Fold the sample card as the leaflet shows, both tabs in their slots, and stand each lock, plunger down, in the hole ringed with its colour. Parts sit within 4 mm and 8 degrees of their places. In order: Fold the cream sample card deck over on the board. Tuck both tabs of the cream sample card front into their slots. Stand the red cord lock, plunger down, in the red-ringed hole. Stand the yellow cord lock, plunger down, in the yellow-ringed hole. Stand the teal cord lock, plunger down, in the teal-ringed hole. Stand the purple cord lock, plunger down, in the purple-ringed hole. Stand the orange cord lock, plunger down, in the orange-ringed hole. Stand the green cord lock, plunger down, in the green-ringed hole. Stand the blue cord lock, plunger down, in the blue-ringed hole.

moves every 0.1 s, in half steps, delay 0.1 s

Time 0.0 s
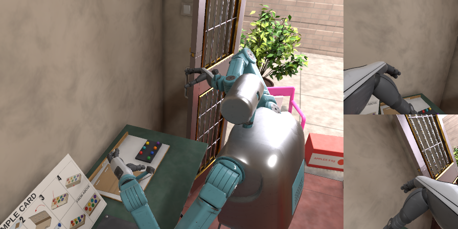C535 R522665554406532509506489599096t515488623i521606624m504606625e593657589 L466695451521546586588530462096t515512623i521394624m504394625e508746389

hold
Rm500498500
Ri498500500m500481499
Ri496500500m500456485
Ri495500500m501445462
Rm502459456
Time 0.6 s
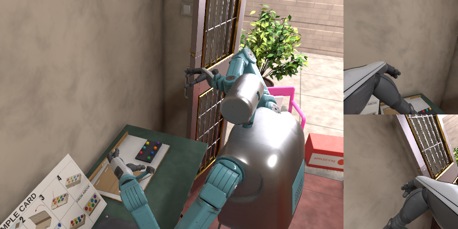C535 R522665554406532509506489599086t515488623i518605624m504573617e593657589 L466695451521546586588530462096t515512623i521394624m504394625e508746389

Ri498500500
Rm501496487
Rm501499493
Rm500500495
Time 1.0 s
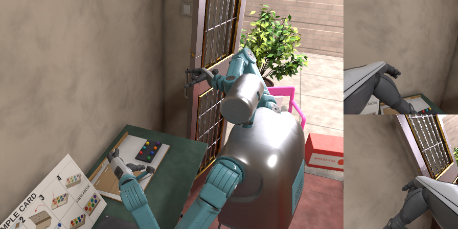C535 R522665554406532509506489599072t515488623i516605624m506544579e593657589 L466695451521546586588530462096t515512623i521394624m504394625e508746389

Lt507496501i500497499m500499500
Lt537474501i501491496m500491499
Lt558443487i503475486m500478495
Lt550418467i505470479m500461483
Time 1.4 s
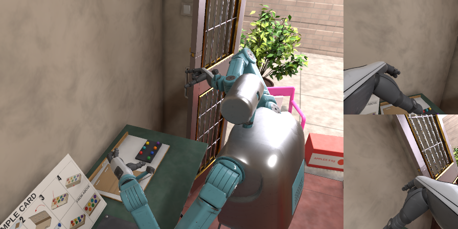C535 R522665554406532509506489599072t515488623i516605624m506544574e593657589 L466695451521546586588530462095t539499625i522389622m504388625e508746389

Lt510412453i504472478m500465479
Lt485438464
Li501495495m500491491
Lt491490494i499503503m500498499
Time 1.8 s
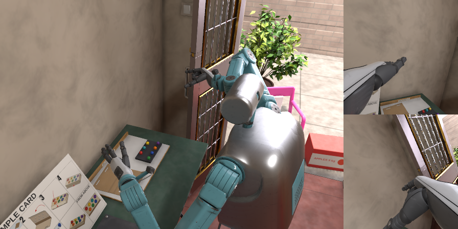C535 R522665554406532509506489599072t515488623i516605624m506544574e593657589 L466695451521546586588530462035t566405579i526359600m504350604e508746389

Lt495506505i493527520m500519514
Lt491521511i490559527m500574520
Lt480535510i493579519m501601485
Lt467542500i498566505m502581455
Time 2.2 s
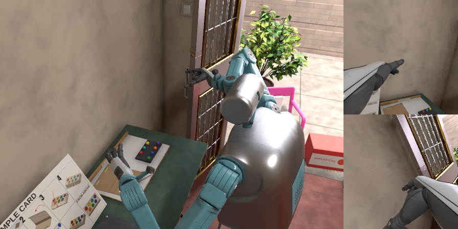C535 R522665554406532509506489599072t515488623i516605624m506544574e593657589 L466695451521546586588530462000t559412586i517399625m504397625e508746389

Lt465544496i501534498m501536454
Lt469543495i500512498
Lt471543491i499505499m501501494
Lt474540491m501500498
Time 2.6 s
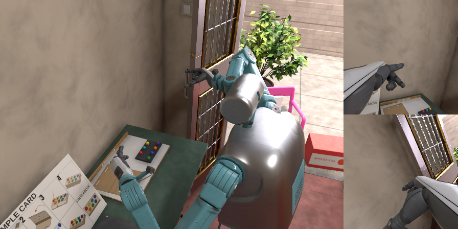C535 R522665554406532509506489599072t515488623i516605624m506544574e593657589 L466695451521546586588530462000t551413591i515439628m505456576e508746389

R502494499 L500494500t475541490i499506498
R504482498e504488498 L502484499t476541490i498507498m500500499e508478485
R504468498e505476497 L504468498t475543490e516460477
R504456498501500502500e507468497 L505454496501500502500t476543489i497506498e516446477
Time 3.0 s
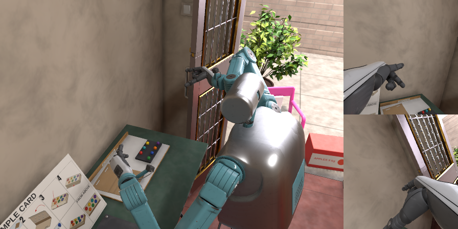C535 R523662554406532509506489599072t515488623i516605624m506544574e593656589 L467693451521546586588530462000t551413590i515440627m506456575e508744388

R502448499e506468495 L502446499t476543489e509440478
R500446500e505468496 L498448501t478542489e506440480
R500452500e505468496 L500454500t479542490i496505499e508446485
R500456500e507466497 L502456499t478544489e509448487
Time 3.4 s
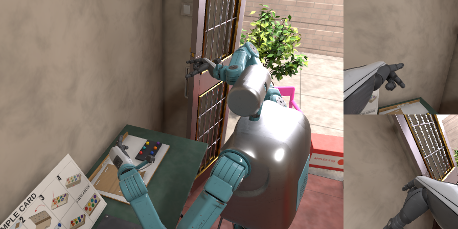C535 R523651554406532509506489599072t515488623i516605624m506544574e595649588 L467682451521546586587531462000t551413590i515441627m506456574e510732383

R500458500e507466497 L500456500t480542490i496505499e508450489
R500460500e507468497 L498460501t479543489i496506498e509452491
R498460501e505468497 L498462501t480543489i496506498e509452491
R498460501e505468497 L498458501t478544489e506450490
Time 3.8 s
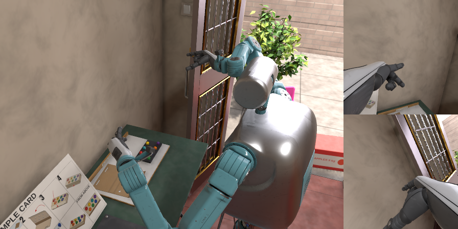C535 R523642554406532509506489599072t515488623i516605624m506544574e596642588 L467673451521546586587531462000t551413590i515438628m506456574e512721381

R498458501e505468496 L498458501t478544489i496505498e506450490
R498462501e504470498 L498462501t480542490e509452491
R498472501499500498500e502474499 L498472501t478544488i495505498e514458493
R496486502e498488501 L498486501499500498500t478544488e510474493
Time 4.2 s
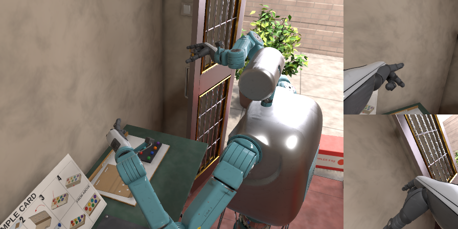C535 R523634554406532509506489599072t515488623i516605624m506544574e597635587 L467664451521546586587531462000t552413590i515438628m506456574e514711379

R496498502e496502502 L498498501t479542489e505490496
Lt480542490
Lt478544488
Lt479542490
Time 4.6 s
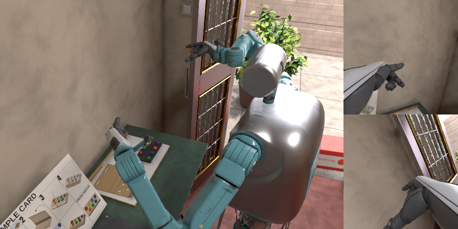C535 R522633554406533509506489599072t515488623i516605624m506544574e597634587 L466664451522546586588530462000t552413590i515438628m506456574e515707378

Lt479542489
Lt478543489 B504502504
Lt479542490 B515506516
Lt479542490 B528512531
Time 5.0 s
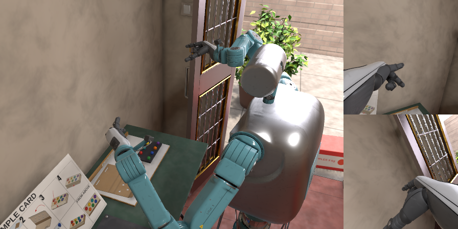C535 R521633554406532508505489599072t515488623i516605624m506544574e596634587 L466663450520546586588530463000t552413590i515438628m506456574e515707377

Lt480542490 B540517544
Lt478544489 B548521552
Lt478543489 B551523556
Lt480542490 B549523555
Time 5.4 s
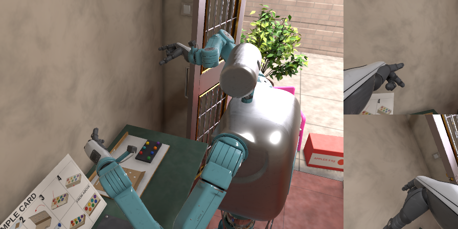C535 R488633544406533495491489599072t515488623i516605624m506544574e563634588 L449663434508546588592530476000t552413590i515438628m506456574e509707370

Lt480542490 B544520549
R504498499 Lt478544488 B535515538
Lt480542490 B522510525
Lt480542490 B508504510
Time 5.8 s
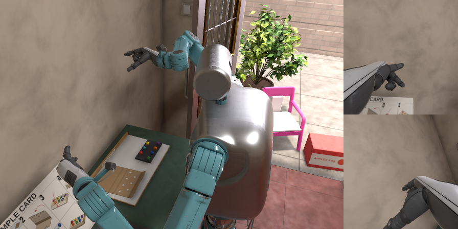C535 R458633529407533482478489597072t515488623i516605624m506544574e523634582 L434664414496546589595530489000t552413590i515438628m506456574e502707359

Lt478543489
Lt479542490
Lt480542489
Lt478543489
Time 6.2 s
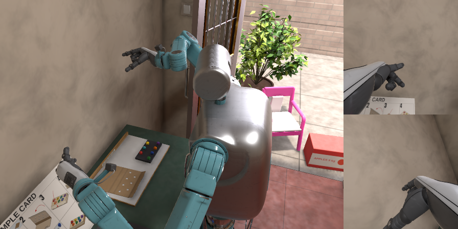C535 R458633529407532481477489597072t515488623i516605624m506544574e519634581 L435663414495546589595530489000t552413590i515438628m506456574e502707357

Lt478543489
Lt478543489
Lt480542490
Lt480542489
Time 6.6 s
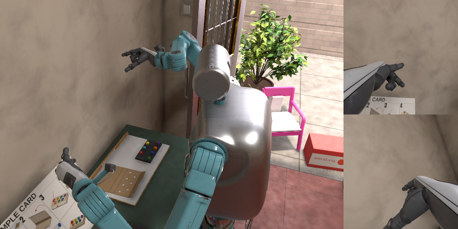C535 R458633528407532481477489597072t515488623i516605624m506544574e519634581 L434663413495546589595530489000t552413590i515438628m506456574e502707357

Lt478543489
Lt480542490
R497510494495498497500t500505501i500495501 L498512502500498498500t480542490
R492526485488492490500t500511501i499489501e502500502 L497534505497496492500t478543489
R488548472479486483500t500512501i500489501e509492503 L496560511496494488500t479542490
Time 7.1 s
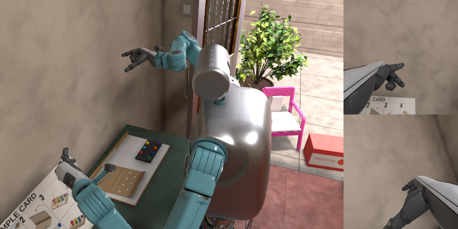C535 R457634528408533480476491597070t515489623i516604624m506544574e519634581 L434664414495546588595530490000t552413590i515438628m506456574e502708358

R486570460470482474500t500513500i500488500e503502504 L495586519494494485500t480542489
R488586449459478468500t500512500i500487500e488530504 L498604529491492481500t478543489
R492596438449478461500t500513500i500487500e479550507 L501616534487492480500t478543488
R502596433445480458500t500503500i500498500 L508618541485494482500t480542489
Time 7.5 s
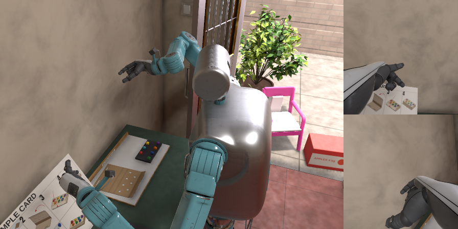C535 R455648519418542461465516592046t515505624i515588625m506544574e518636582 L433681417496551586598519493000t552413590i515438628m506456574e508714360

R513590429440482455500t500511500i500490500m500500498 L513618547485496484500t480542490
R522582430438486453500t500501500i500498500m501500500 L514616550484496486500t480542489
R528570431438492453500t500503500i500495500 L515614556482498487500t479542490
R532558434440498453500t500502500i500496500m500500501 L514610565482502489500t480542489
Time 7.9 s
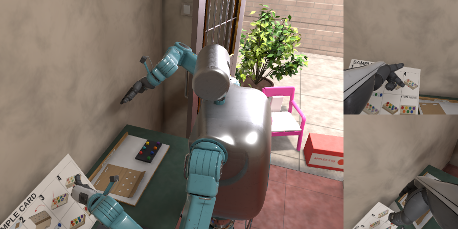C535 R458667503439542433468564570031t515515624i515578625m506544573e514649582 L435707427500560580600506496000t552413590i515438628m506456574e517720364

R535546436440500451500t501517498i502482497m500500498 L515606571482504491500t480541490e506530540
R533536440441502448500t500501500i499500500m499500500 L514602575481504493500t478543489e501532548
R534526442441506448500t499498500i499505500 L515598581479506497500t479542490e496532553
R532514446443510448500m500500501 L513592587480508499500t480541490
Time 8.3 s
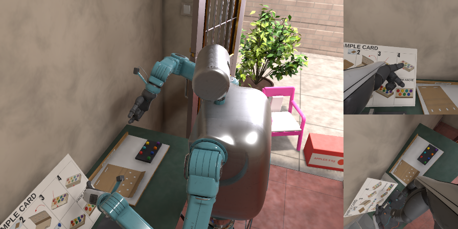C535 R465677489451529418498594534017t516523624i516567624m506544573e511662582 L439730441506570571600498493000t552413590i515438628m506456574e518726372

R527506451445512448500t500498500 L514588593480510501500t478543489
R522500458445514448500e506550497 L513582597480512503500t478543488
R518496461447516445500 L512578603481516505500t480542489
R511490466449516445500 L511568599483516507500t480541490
